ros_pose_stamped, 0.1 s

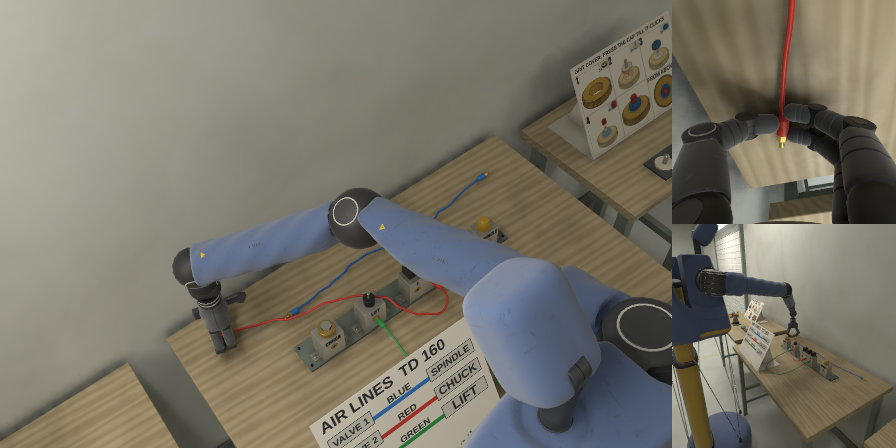R 902 162 7, 0 0 -100, -95 33 0, 6, tips 0 -17 157, 15 9 160, -15 15 160. Base. Camera -131 388 1675, 54 -31 -78, -60 -80 -9
pose: {position: {x: 0.9016, y: 0.1616, z: 0.0067}, orientation: {x: -0.580, y: 0.814, z: 0.001, w: 0.000}}
gripper: {position: 0.0063}
thumb: {thumb_x: 0.0000, thumb_y: -0.0170, thumb_z: 0.1573}
index: {index_x: 0.0152, index_y: 0.0089, index_z: 0.1599}
middle: {middle_x: -0.0152, middle_y: 0.0146, middle_z: 0.1596}
base: {forward: 0.0000, left: 0.0000, turn_left: 0.000}

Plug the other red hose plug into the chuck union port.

pose: {position: {x: 0.9015, y: 0.1582, z: 0.0452}, orientation: {x: -0.573, y: 0.819, z: 0.001, w: 0.000}}
gripper: {position: 0.0000}
thumb: {thumb_x: 0.0000, thumb_y: -0.0064, thumb_z: 0.1516}
index: {index_x: 0.0152, index_y: -0.0012, index_z: 0.1542}
middle: {middle_x: -0.0152, middle_y: 0.0048, middle_z: 0.1546}
